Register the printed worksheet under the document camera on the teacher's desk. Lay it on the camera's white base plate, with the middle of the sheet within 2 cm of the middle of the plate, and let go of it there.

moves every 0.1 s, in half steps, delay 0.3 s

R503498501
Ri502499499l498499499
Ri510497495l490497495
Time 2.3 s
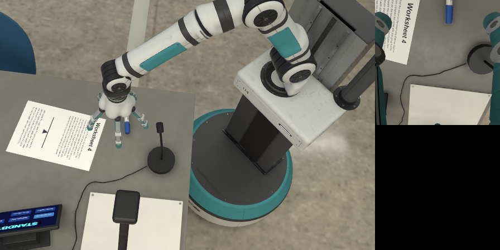C562 R483802401500600500567500425158t500410647i585472647m553573647r447573647l415472647e565684424

Ri519494489l481494489
R501498502i518494489l482494489
Ri516495489l484495489
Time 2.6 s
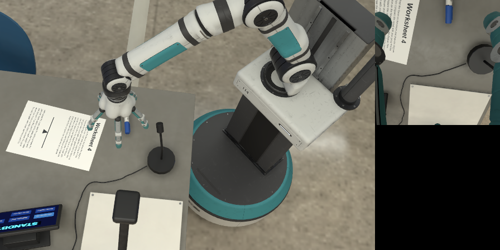C562 R483802401500600500567500425158t500410647i588471645m553573647r447573647l412471645e565684424

Ri512496491l488496491
hold
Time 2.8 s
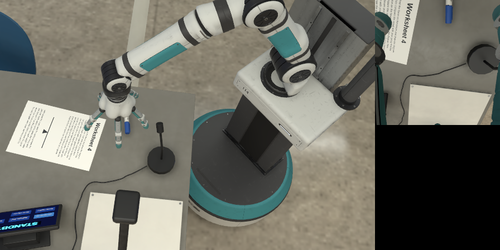C562 R483802401500600500567500425158t500410647i603466637m553573647r447573647l397466637e565684424

hold
R500500500
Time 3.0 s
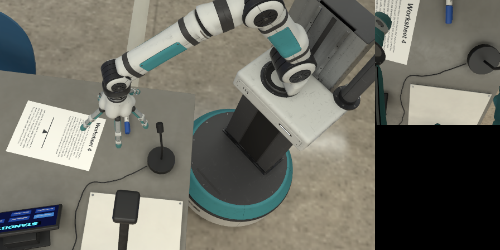C562 R483802401500600500567500425158t500410647i611464631m553573647r447573647l389464631e565684424

R494506500501494504500t500504500m498497500r502497500
R486512503503488509500t500507500m496494500r504494500
R476520504504482513500t500510500m494492500r506492500
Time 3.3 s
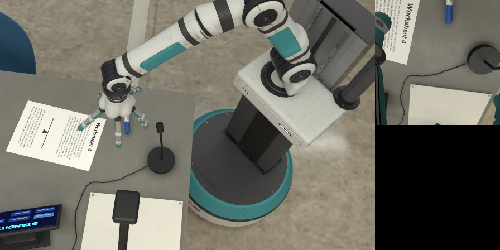C562 R483802401500600500567500425158t500410647i613463629m553573647r447573647l387463629e565684424

R470526504506478517500t500510500m494492500r506492500
R466530505506474519500t500509500m494492500r506492500
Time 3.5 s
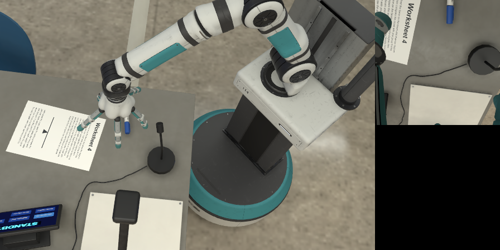C562 R482803401498600501569502427158t500412647i613463629m551571647r449571647l387463629e564684423

R466532505507472521500t500507500m494492500r506492500
R464534506507472521500t500505500m494491500r506491500
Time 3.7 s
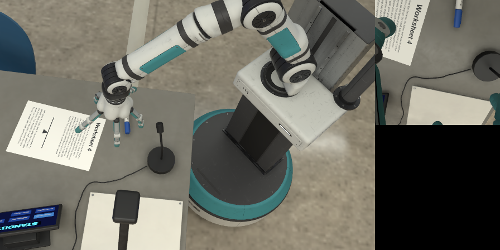C562 R478805401493600503574507433146t500419647i613463629m547565647r453565647l387463629e563685423

R464534506507472521500t500505500m494491500r506491500
R462532506507470521500t500506500m494491500r506491500
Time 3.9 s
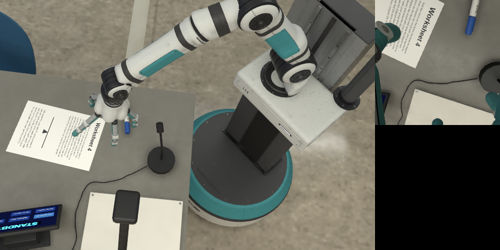C562 R474809401486599504579514441134t500425647i613463629m544560647r456560647l387463629e561687422

R464532506507470521500t500507500m493491500r507491500
R464532506505470521500t500508500m493491500r507491500
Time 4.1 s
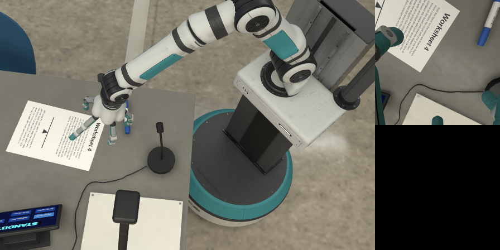C562 R470813402478597505584521450123t500428647i613463629m540555647r460555647l387463629e559688422

R462532506504472520500t500508500m493491500r507491500
R462532506504472520500t500508500m493491500r507491500
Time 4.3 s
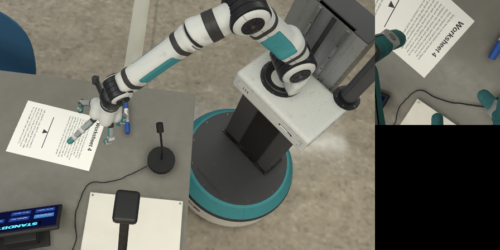C562 R465817402470595504587529461112t500432647i613463629m537550647r464550647l387463629e557690421

R465532508504470520500t500508500m496495500r504495500
R465530508504470520500t500509500m497496500r503496500
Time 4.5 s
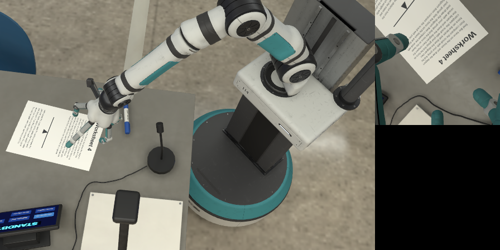C562 R461820403463593502589536472099t500437647i613463629m532544647r468544647l387463629e554692421

R465530508504470518500t500510500m498496500r502496500
R465532508502468518500t500510500
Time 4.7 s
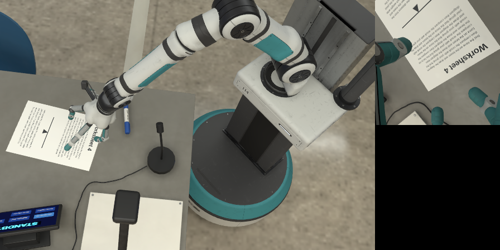C562 R455825403455589499588544485085t500443647i613463629m528539647r472539647l387463629e551695422

R465530510502468518500t500505500
R465532510502468518500t500502499m498498499r502498499
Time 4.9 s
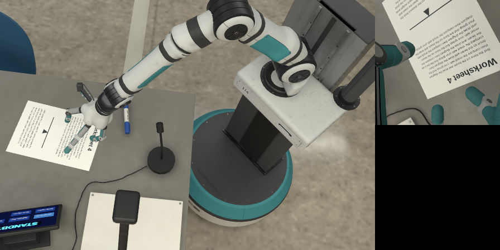C562 R451829404450586495586550496079t500449647i613463629m527537647r473537647l387463629e548698423

R467534509501470516500t500502500m499500500r501500500
R469538508499470517500t500502500
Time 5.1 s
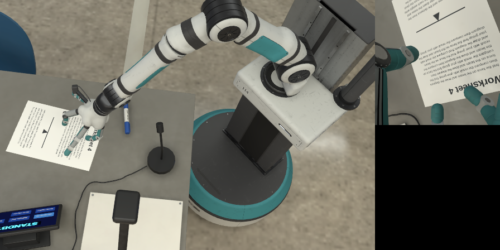C562 R448831404446584490584555504073t500454647i613463629m526535647r474535647l387463629e545702424

R475540506499468515500
R483538506498472513500
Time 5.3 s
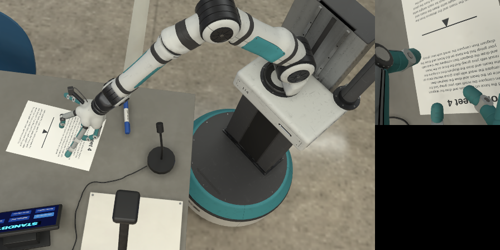C562 R443836405442579483578561517071t500455647i613463629m525534647r475534647l387463629e541706426

R491532505498478511500
R495524504499484509500
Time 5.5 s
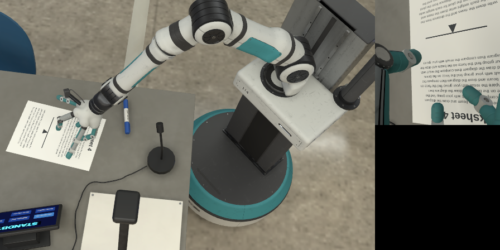C562 R440841405440576475572565526071t500457647i613463629m525535647r475535647l387463629e538711428

R499516503500488506500
R503508501
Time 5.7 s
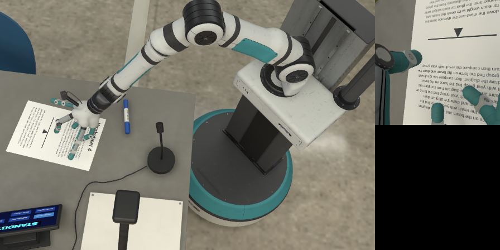C562 R439844405440574471568567530071t500457647i613463629m525535647r475535647l387463629e535715430

hold
hold
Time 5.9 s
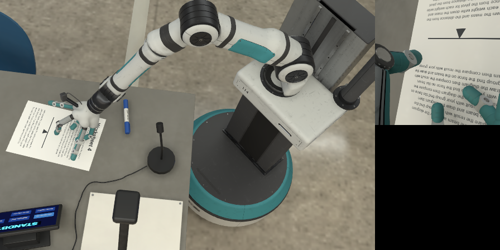C562 R438846406439572467564569534070t500457647i613463629m525535647r475535647l387463629e534718431

hold
hold
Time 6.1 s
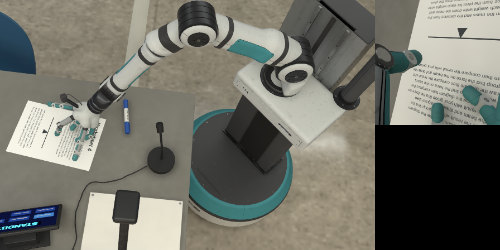C562 R438847406439572466563570535070t500457647i613463629m525535647r475535647l387463629e534718431

hold
R503496501
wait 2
R502496499
hold
R502498499
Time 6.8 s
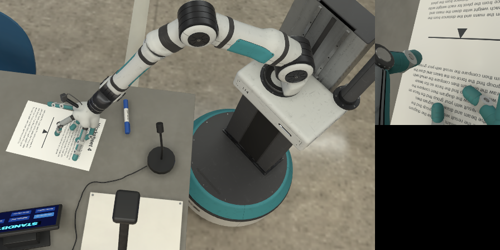C562 R438847406439572466563570535070t500457647i613463629m525535647r475535647l387463629e534718432

R503504501
R503508501
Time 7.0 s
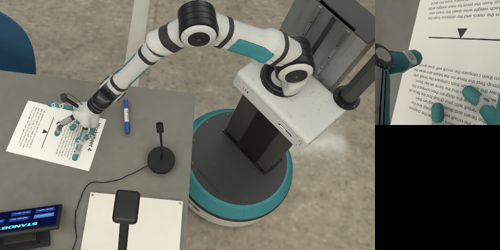C562 R438847406439572466563570535070t500457647i613463629m525535647r475535647l387463629e534718431

R500508500
R502508499
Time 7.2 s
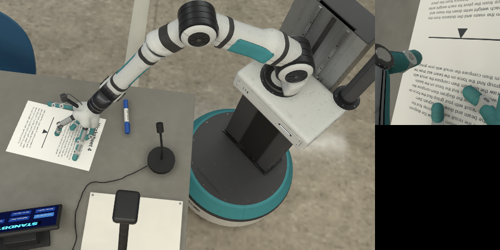C562 R438848406439572466563569535070t500457647i613463629m525535647r475535647l387463629e534718431

R503510501
R503510501
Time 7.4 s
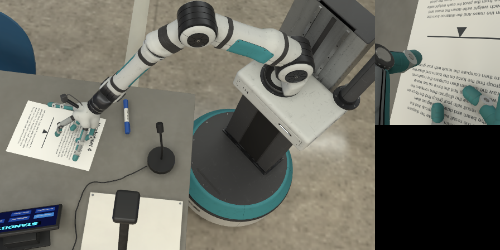C562 R438849406439572466563570535070t500457647i613463629m525535647r475535647l387463629e533719431

R503510501
R502498499
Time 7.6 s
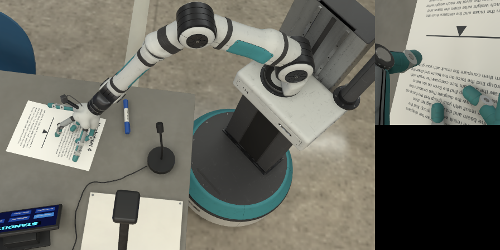C562 R438850406439572466563570535070t500457647i613463629m525535647r475535647l387463629e533720431

Rr500503500
Rm501503500r500503500
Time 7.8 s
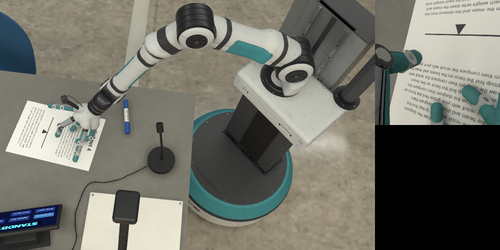C562 R438850406439572466563570535067t500457647i613463629m525532646r475532646l387463629e533720431

hold
hold
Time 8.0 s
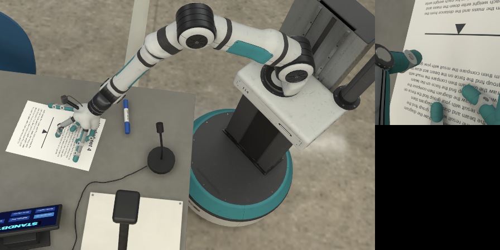C562 R438850406439572466563569535070t500457647i613463629m525534646r475534646l387463629e533720431

Rr499502500
hold
R503502501
R503506501m500503501
R502504506
R501504510500498500500m501504501r499504501
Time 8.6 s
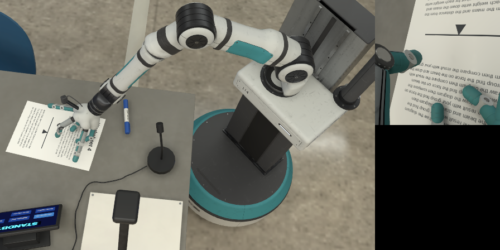C562 R438850406439572466563570535069t500457647i613463629m525534646r475534646l387463629e533720431

R501504521500496500500m501505501
R501504534500494500500r500505502
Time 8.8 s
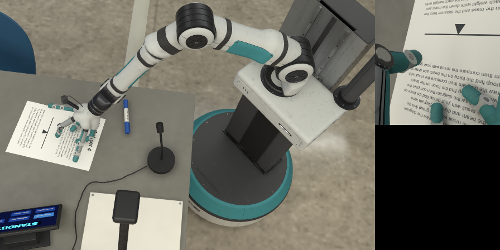C562 R438850406439572466563569535068t500457647i613463629m525533646r474533646l387463629e533720432

R501504546498492501500m502506501
R501504559498492501500
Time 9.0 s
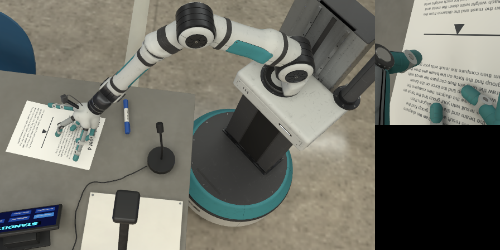C562 R438850409440572465562569536068t500457647i613463629m524533646r474533646l387463629e532721433

R500506568500490500500m503507501r501506501
R499506572500488500500r501507501
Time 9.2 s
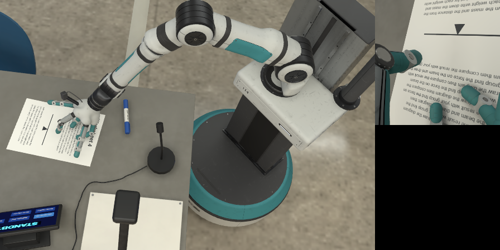C562 R438850414441572463561570538068t500457647i613463629m524533646r474533647l387463629e532721436

R500506574500488500500m503508502
R500506574500488500500m504508502r501508501
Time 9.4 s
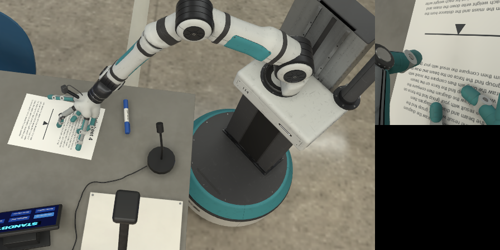C562 R438850419442572461560570539068t500457647i613463629m524533646r474532647l387463629e532722441

R500506574500488500500
R500506574500488500500m504509502r501509501
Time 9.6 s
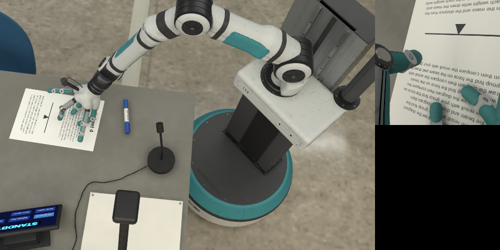C562 R437850427444572459558570542068t500457647i613463629m524533646r474532647l387463629e532723446

R500506576500486500500
R500506574501488502500m504510502r501509501
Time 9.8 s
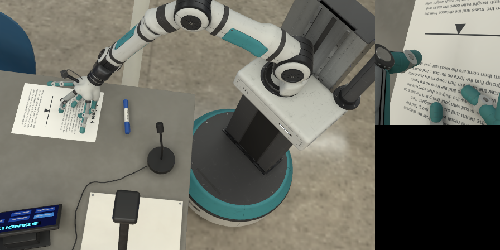C562 R437850436446572456556570545068t500457647i613463629m525533646r474533646l387463629e532724452

R501506565501490502500r501509501
R501506552500492500500
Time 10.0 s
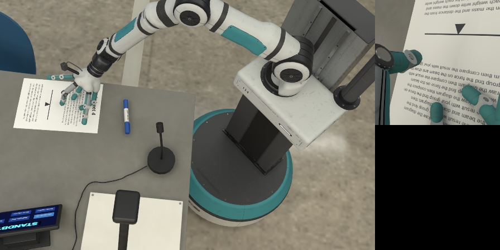C562 R437850445448572453553570548069t500457647i613463629m525533646r475534647l387463629e532726457

R501506540500492500500m503510501r500509501
R503506527m503510501r500509501
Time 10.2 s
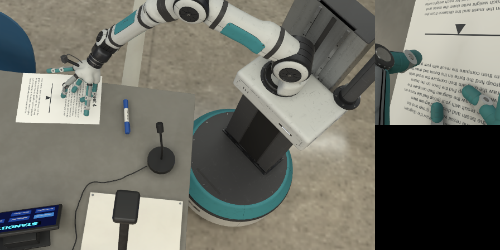C562 R437850451450572452551570550069t500457647i613463629m525534647r475534646l387463629e533728461

R503506514500498500500
hold
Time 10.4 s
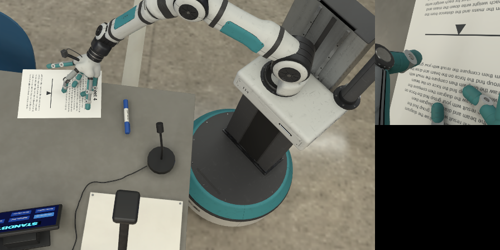C562 R436850455451572450550570551070t500457647i613463629m526534647r475534646l387463629e533730464

hold
hold
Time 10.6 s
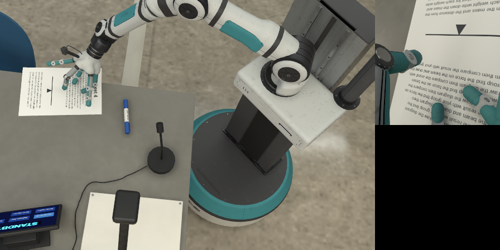C562 R436850456451572450550570551070t500457647i613463629m526535646r475535646l387463629e533731465

Rr499508502
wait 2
Rr499509501
R502498499t500502500m501505501r500503501
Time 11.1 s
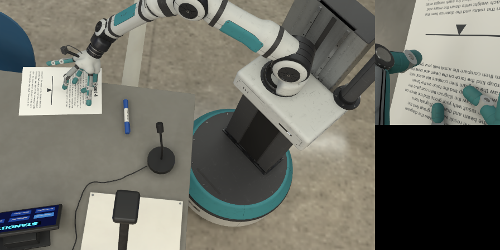C562 R436850456451572450550570551070t500457647i613463629m526535646r475535647l387463629e533731465

R502490499t500505500m498498501r503497500
R503484501t500508500m495493500r504491500
